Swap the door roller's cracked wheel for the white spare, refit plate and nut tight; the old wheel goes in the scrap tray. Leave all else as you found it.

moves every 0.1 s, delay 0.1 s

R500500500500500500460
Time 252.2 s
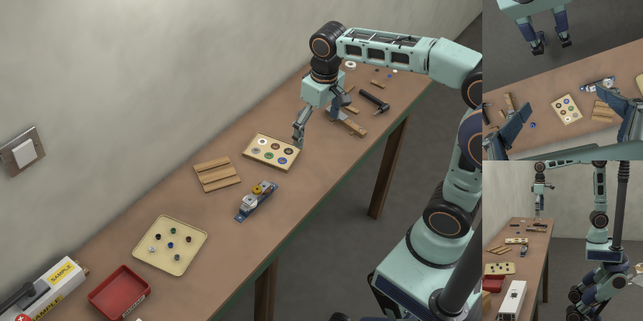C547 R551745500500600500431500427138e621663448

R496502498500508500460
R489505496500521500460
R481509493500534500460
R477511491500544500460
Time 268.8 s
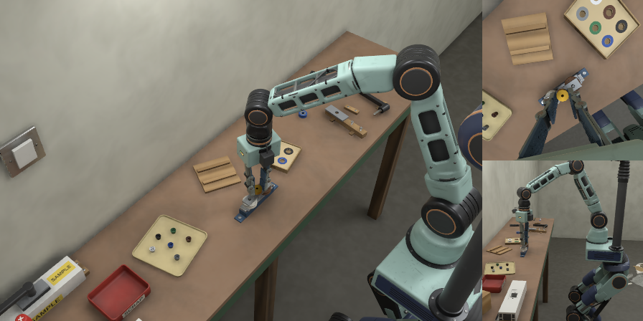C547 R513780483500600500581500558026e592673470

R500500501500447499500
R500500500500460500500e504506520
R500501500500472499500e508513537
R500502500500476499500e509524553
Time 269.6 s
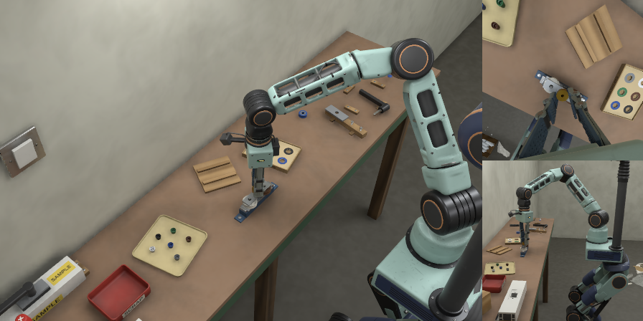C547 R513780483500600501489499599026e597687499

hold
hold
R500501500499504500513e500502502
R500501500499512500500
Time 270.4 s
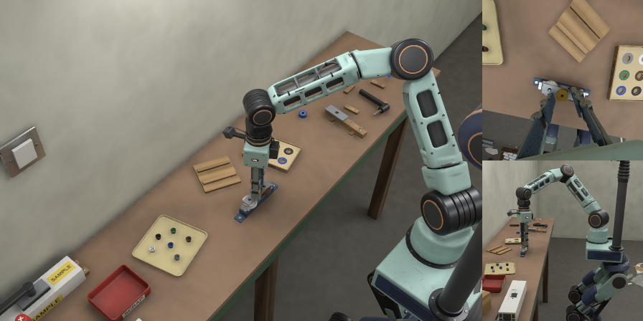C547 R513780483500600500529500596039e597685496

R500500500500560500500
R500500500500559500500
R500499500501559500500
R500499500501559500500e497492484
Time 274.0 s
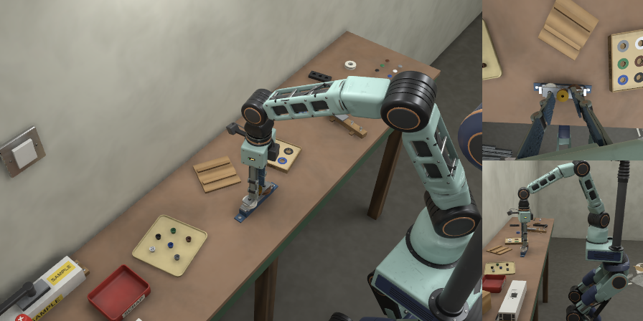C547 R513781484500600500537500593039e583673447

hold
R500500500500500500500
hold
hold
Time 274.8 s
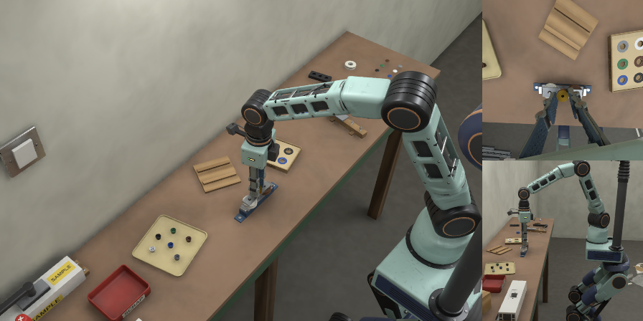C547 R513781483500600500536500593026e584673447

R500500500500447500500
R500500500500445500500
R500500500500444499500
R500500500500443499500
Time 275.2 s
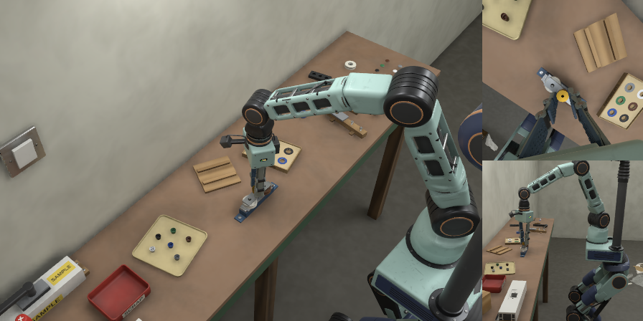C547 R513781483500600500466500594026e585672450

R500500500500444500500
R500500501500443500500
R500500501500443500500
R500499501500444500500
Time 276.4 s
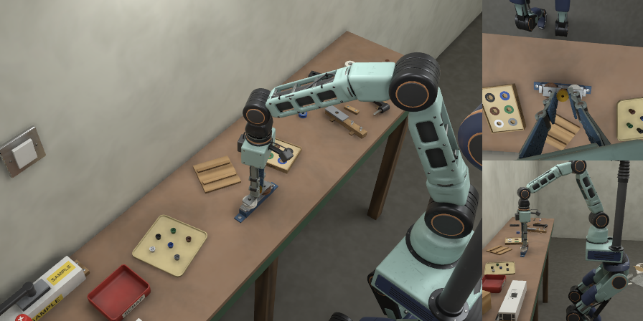C547 R513780483500600500477500403026e589672461

R500499501500443500500
R500499501501443500500
R500499500501445500500
R500499500500444499500
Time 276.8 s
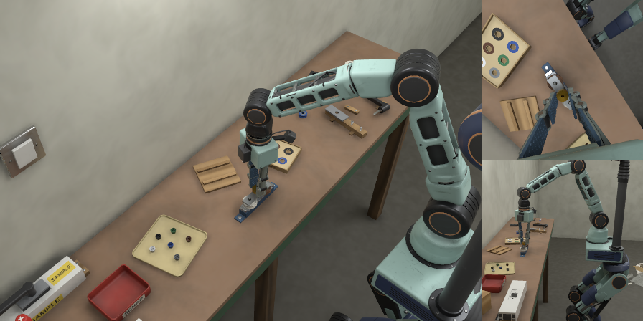C547 R513780483500600500558500418026e590672464

R500499500500444500500
R500499501500444500500
R500499501500443500500
R500499500500444500500
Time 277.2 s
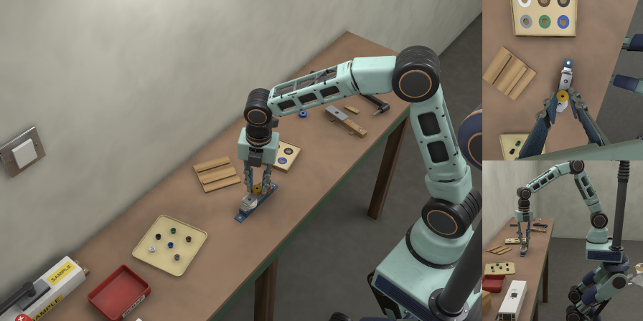C547 R513780483500600500599500490026e591673468

R500499500501444500500
R500499500500444500500
R500499501500444499500
R500499501500444499500
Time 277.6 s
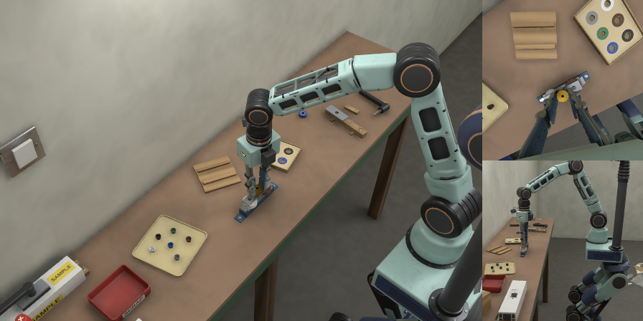C547 R513780483500600500574500568026e593674473

R500499501500456500500
R501500500500468500500e505507521
R501501500500475499500e508518541
R501501499500477499500e509530556
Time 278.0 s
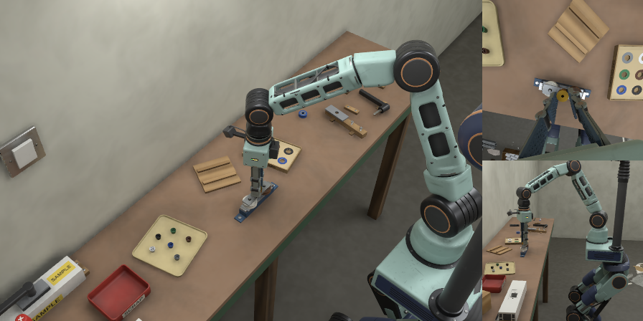C547 R513780483500600500515500599026e594676480

R501501500500478500500e507538559
R500501500499487500500e504528539
R500501500499496500500
hold
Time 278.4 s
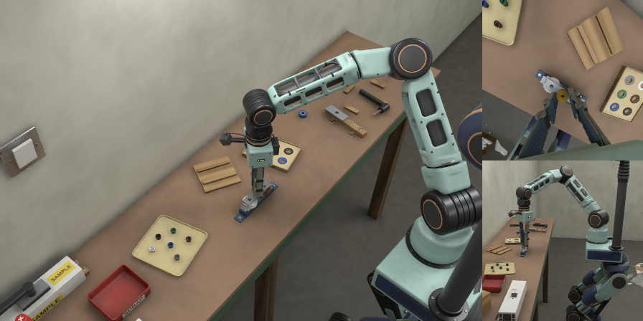C547 R513780483500600501486499599026e597688500

hold
R500500500499504500513
R500500500500511500500
R500500500500530500500
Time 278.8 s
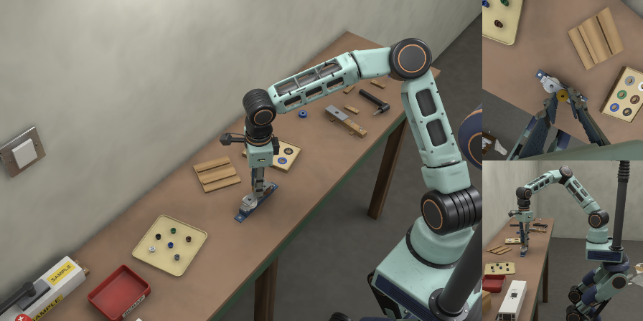C547 R513780484500600500487500599027e597689501

R501501499500549500500
R500500500500557501500
R500500500500559501500
R500499500500558500500
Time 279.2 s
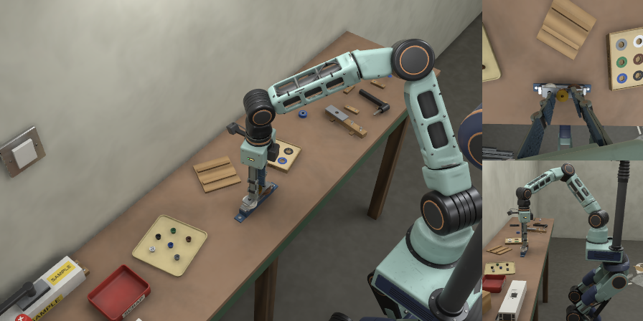C547 R513780484500600500539500592039e597683494

R500499500500558500500e497490483
R500500500500558501500
R501501500500558500500
R500500500500559500500
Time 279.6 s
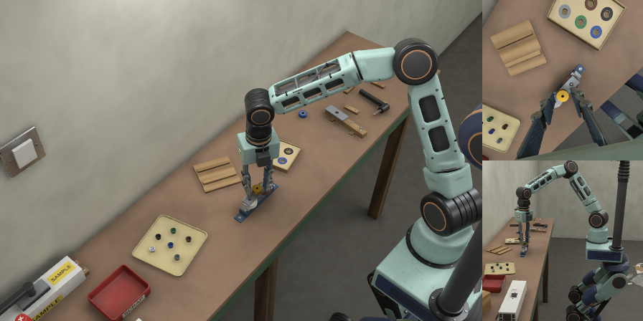C547 R513780484500600500598500518039e595678486

R499499500500559500500
R500499500500559500500
R500500500500558500500
R500500500501559500500
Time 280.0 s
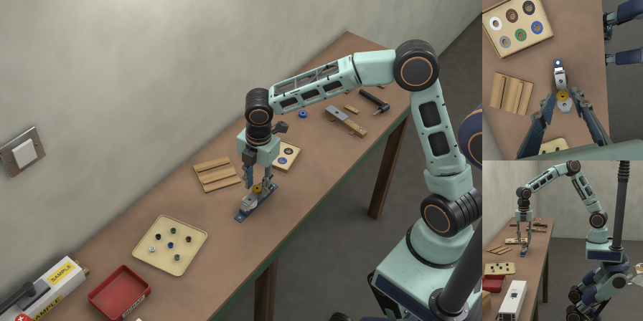C547 R513780484500600500576500435039e594675478

R500500500501559500500
R500500500500559501500
R501500500500558501500
R500500500500558500500
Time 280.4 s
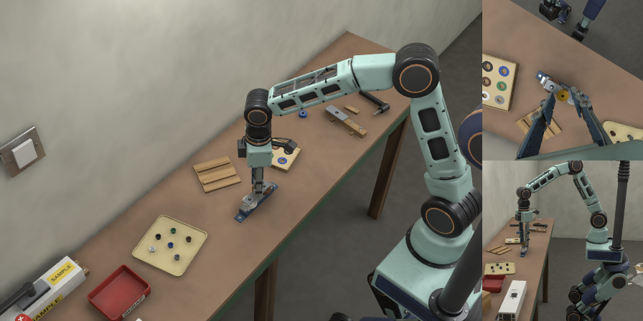C547 R513780484500600500497500400039e592673471

R500500500500558500500e498499493
R500500500500559501500
R500500500500559501500
R500500499500559500500
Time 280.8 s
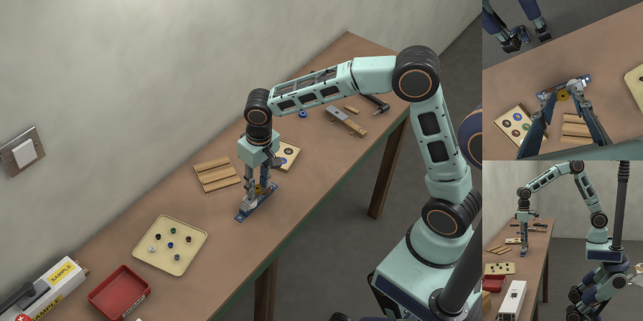C547 R513780484500600500421500439039e591673467

R500500500500558500500
R500500500500558500500
R500500500500559501500
R500500500500558501500
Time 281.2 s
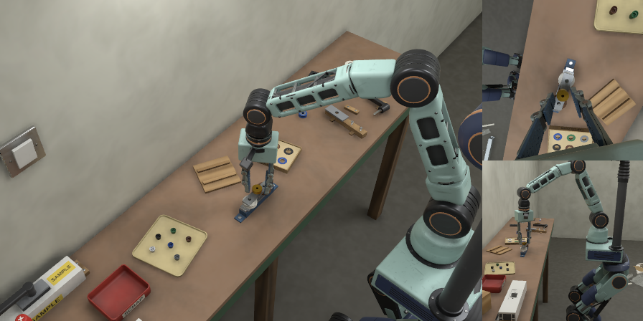C547 R513780483500600500401500512039e590672463

R500500500500558500500
R500500500500559500500
R500500500500555500500
R500500500500534500500
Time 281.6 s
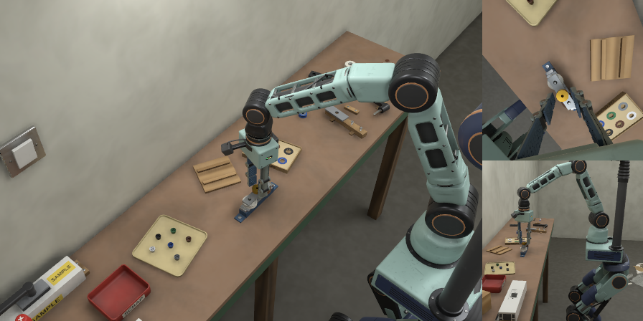C547 R513780484500600500456500590039e588672459

R500500500500512500500
hold
hold
R500500500500499500461
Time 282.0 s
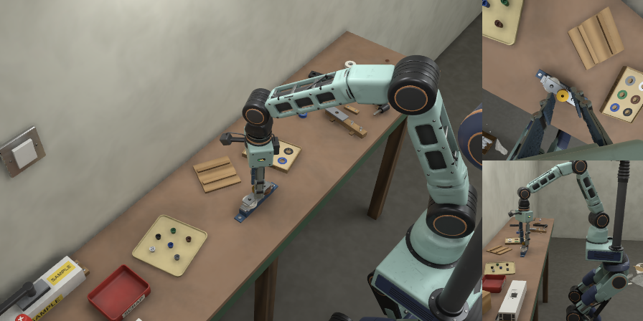C547 R513780483500600500486500599039e588672458

hold
hold
hold
hold
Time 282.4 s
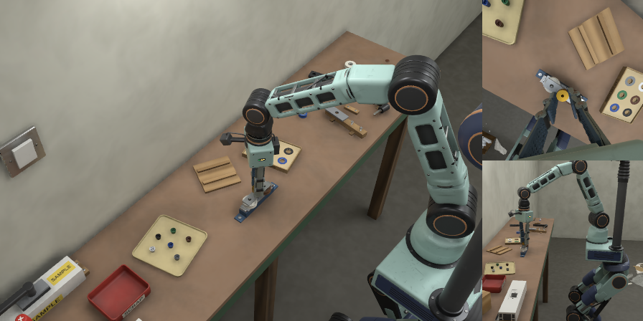C547 R513780483500600500485500599027e588672458

hold
R500500500500496500500
R500500500500477500500
R500500500500456500500
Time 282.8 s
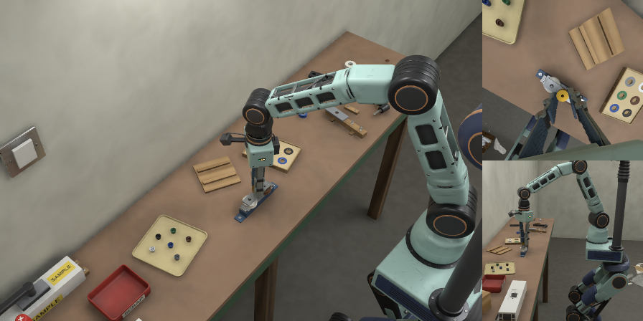C547 R513780483500600500483500598026e588672458

R500500500500446500500
R500500500500444500500e504501511
R500500500500444500500
R500500500500445500500
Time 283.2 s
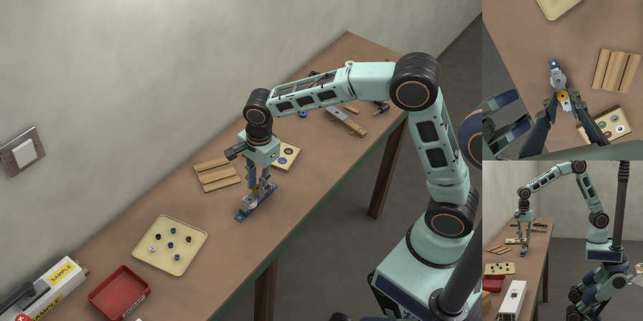C547 R513780483500600500421500561026e589672461

R500500500500445500500
R500500500500445500500
R500500500501444499500
R500500500501444499500
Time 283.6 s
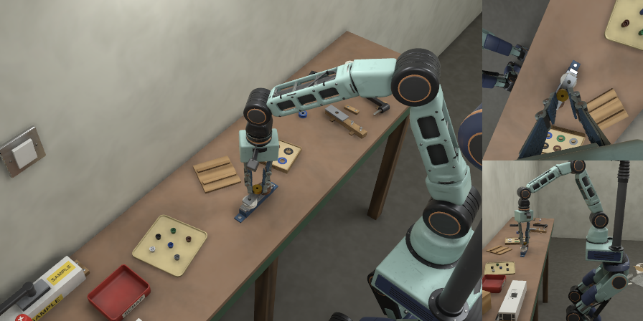C547 R513780484500600500402500482026e591672465

R500500500500444500500
R501500500500445499500
R501500500500445499500e503503513
R501500500500444499500
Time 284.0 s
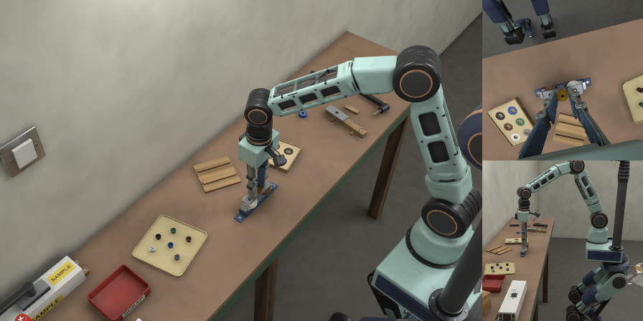C547 R513780483500600500448500415026e592673468

R501500500500444499500
R501500500500445499500
R501500501500444499500
R501500501501445499500
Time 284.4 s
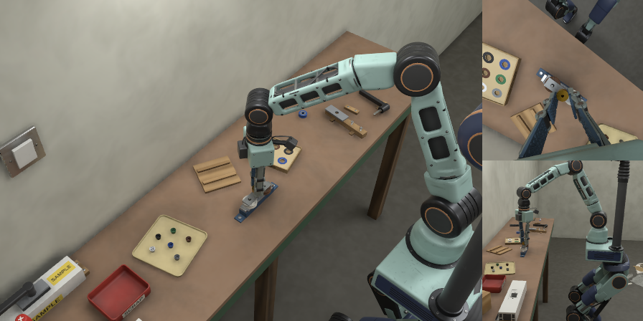C547 R513780483500600500519500402026e593674474

R501500501501445499500
R501500501500445499500e503506517
R501500501500444500500
R501500501500444500500
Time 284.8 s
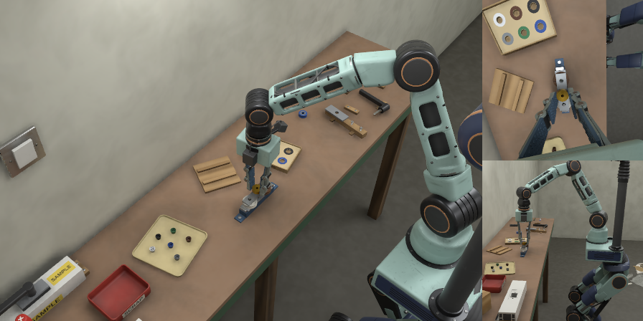C547 R513780483500600500591500458026e594676480

R500500501500445499500
R500500501500444499500
R500499501500445499500e503511521
R500498500500445499500
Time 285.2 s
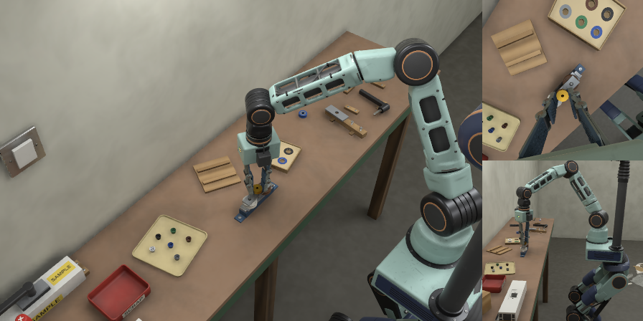C547 R513780483500600500595500530026e596679487

R500498500500445500500
R500498500500448500500
R500499500500468500500
hold
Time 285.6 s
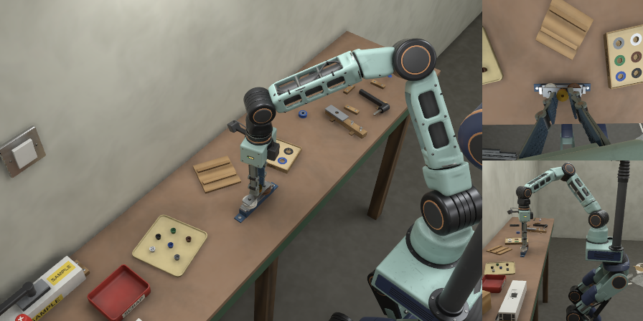C547 R513779484500600501533500594026e597684495

hold
hold
R500490500500500500500
R499480500
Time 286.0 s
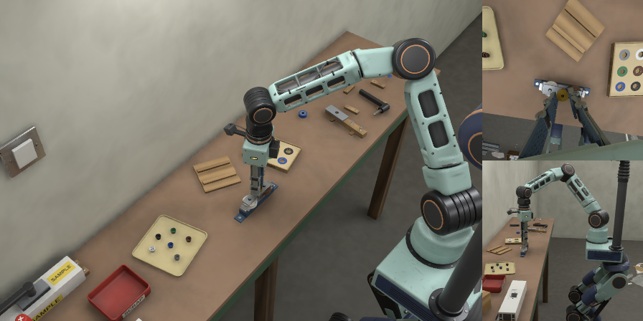C547 R513779484500600500525500597026e597685496

R497476500500505500500
R491479500500512500500
R478487500500527500500
R466497501500542500500
